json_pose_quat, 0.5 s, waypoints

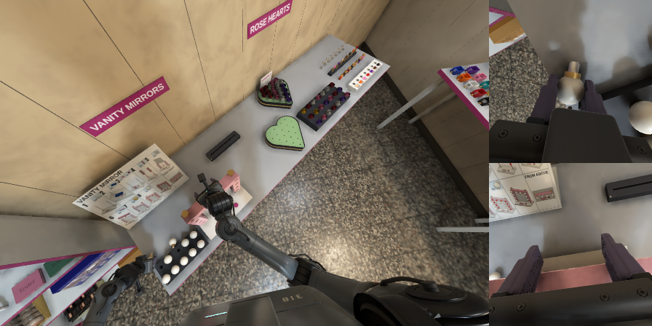R 410 131 280, 51 35 -78, 57 -82 0, 80. L 153 490 31, 13 10 -99, -2 -99 -10, 35. Base. Head -10 68. Camera 216 -10 987, 37 -7 -93, -17 -98 0
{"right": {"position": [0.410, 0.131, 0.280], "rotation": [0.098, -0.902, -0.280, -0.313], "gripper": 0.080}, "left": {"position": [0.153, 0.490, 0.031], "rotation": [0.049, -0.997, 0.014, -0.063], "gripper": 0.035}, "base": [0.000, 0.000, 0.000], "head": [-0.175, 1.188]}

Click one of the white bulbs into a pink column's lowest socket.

{"right": {"position": [0.407, 0.129, 0.275], "rotation": [0.097, -0.904, -0.280, -0.309]}, "left": {"position": [0.184, 0.419, 0.087], "rotation": [0.033, -0.990, -0.067, -0.119], "gripper": 0.025}, "head": [-0.173, 1.187]}
